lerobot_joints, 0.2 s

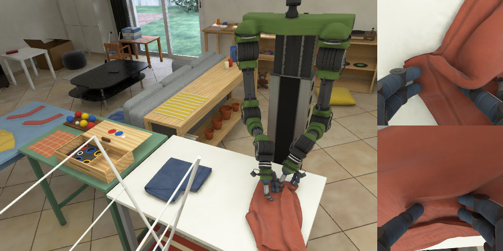R joints -33 20 79 -9 -57 -138, 581 130 808, -1 33 -94, -100 0 1, 43, tips 0 -30 146, 12 31 146, -12 30 147. L joints -1 -6 113 -160 72 -31, 478 175 803, 1 0 -100, 85 -53 1, 47, tips 0 32 145, 12 -32 147, -12 -31 147. Torso joints 597. Base. Camera 1602 405 1852, -69 -50 -52, -54 84 -9
{"right_j1.pos": -32.7, "right_j2.pos": 20.4, "right_j3.pos": 79.0, "right_j4.pos": -8.7, "right_j5.pos": -56.7, "right_j6.pos": -138.5, "right_grip.pos": 34, "right_thumb_x.pos": 0.0, "right_thumb_y.pos": -30.1, "right_thumb_z.pos": 145.7, "right_index_x.pos": 11.5, "right_index_y.pos": 30.7, "right_index_z.pos": 146.1, "right_middle_x.pos": -11.5, "right_middle_y.pos": 29.9, "right_middle_z.pos": 146.8, "left_j1.pos": -1.5, "left_j2.pos": -6.3, "left_j3.pos": 113.3, "left_j4.pos": -160.0, "left_j5.pos": 71.8, "left_j6.pos": -30.7, "left_grip.pos": 37, "left_thumb_x.pos": 0.0, "left_thumb_y.pos": 32.2, "left_thumb_z.pos": 145.1, "left_index_x.pos": 11.5, "left_index_y.pos": -31.8, "left_index_z.pos": 146.6, "left_middle_x.pos": -11.5, "left_middle_y.pos": -31.3, "left_middle_z.pos": 147.0, "t1.pos": 597.4, "forward.pos": 0.0, "left.pos": 0.0, "turn_left.pos": 0.0}

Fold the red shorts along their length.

{"right_j1.pos": -33.5, "right_j2.pos": 19.1, "right_j3.pos": 84.1, "right_j4.pos": -10.5, "right_j5.pos": -61.0, "right_j6.pos": -139.5, "right_grip.pos": 43, "right_thumb_x.pos": 0.0, "right_thumb_y.pos": -33.2, "right_thumb_z.pos": 145.7, "right_index_x.pos": 11.5, "right_index_y.pos": 34.4, "right_index_z.pos": 146.5, "right_middle_x.pos": -11.5, "right_middle_y.pos": 40.6, "right_middle_z.pos": 145.9, "left_j1.pos": -1.7, "left_j2.pos": -6.0, "left_j3.pos": 112.9, "left_j4.pos": -160.2, "left_j5.pos": 72.0, "left_j6.pos": -30.6, "left_grip.pos": 39, "left_thumb_x.pos": 0.0, "left_thumb_y.pos": 34.3, "left_thumb_z.pos": 146.1, "left_index_x.pos": 11.5, "left_index_y.pos": -32.6, "left_index_z.pos": 146.9, "left_middle_x.pos": -11.5, "left_middle_y.pos": -32.2, "left_middle_z.pos": 147.0, "t1.pos": 597.3, "forward.pos": 0.0, "left.pos": -0.1, "turn_left.pos": 0.0}
